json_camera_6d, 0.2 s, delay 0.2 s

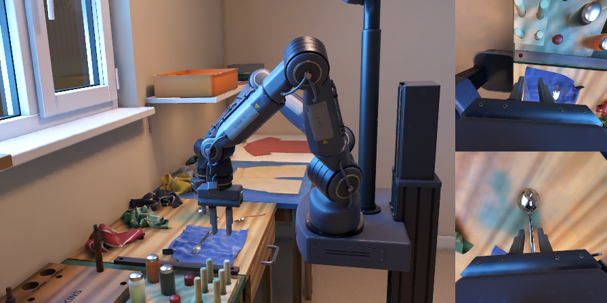R -67 208 1605, 4 97 23, 90 -14 42, 26. L -15 207 1186, 4 97 23, -97 -2 25, 28. Base. Camera 1353, -4 -97 -23
{"right": {"position": [-0.067, 0.208, 1.605], "rotation": [-0.438, -0.190, 0.879, 0.898, -0.135, 0.418], "gripper": 0.026}, "left": {"position": [-0.015, 0.207, 1.186], "rotation": [-0.244, 0.233, -0.941, -0.969, -0.019, 0.246], "gripper": 0.028}, "base": [0.000, 0.000, 0.000]}

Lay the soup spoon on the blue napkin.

{"right": {"position": [-0.063, 0.223, 1.600], "rotation": [-0.423, -0.191, 0.886, 0.905, -0.134, 0.404], "gripper": 0.026}, "left": {"position": [-0.015, 0.207, 1.186], "rotation": [-0.244, 0.234, -0.941, -0.969, -0.019, 0.246], "gripper": 0.028}, "base": [0.000, 0.000, 0.000]}
